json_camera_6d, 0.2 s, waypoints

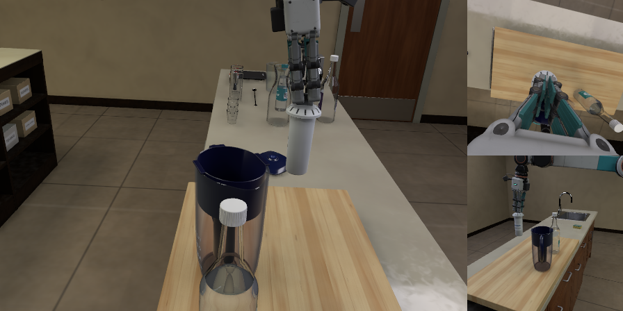R 124 -113 730, 13 91 40, -6 41 -91, 6. Camera 623, 5 -91 -42
{"arm": {"position": [0.124, -0.113, 0.730], "rotation": [0.990, -0.089, -0.111, -0.064, 0.413, -0.908], "gripper": 0.006}}

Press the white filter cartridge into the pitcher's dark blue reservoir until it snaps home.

{"arm": {"position": [0.067, -0.171, 0.681], "rotation": [0.990, -0.091, -0.112, -0.064, 0.414, -0.908], "gripper": 0.000}}
